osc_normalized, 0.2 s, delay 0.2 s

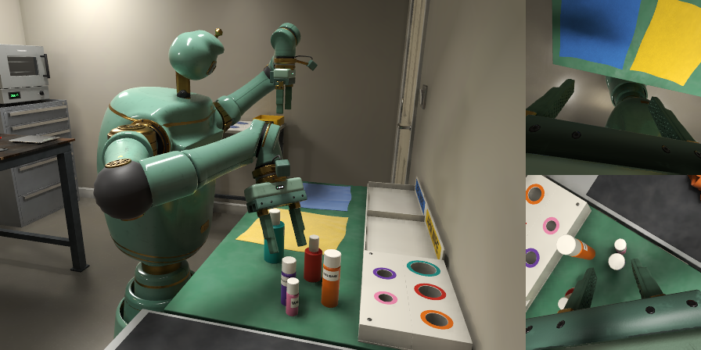R 482 -338 980, 34 -34 -88, -71 -71 0, 53. L 348 221 1174, 0 0 -100, 0 -100 0, 110. Base. Camera 616 -1005 1316, -25 93 -28, 96 27 1

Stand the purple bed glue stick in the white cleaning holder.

[0.005, -0.011, -0.024, 0.000, 0.000, 0.000, 0.04, 0.000, 0.000, 0.000, 0.000, 0.000, 0.000, -1.00, 0.000, 0.000, 0.000]
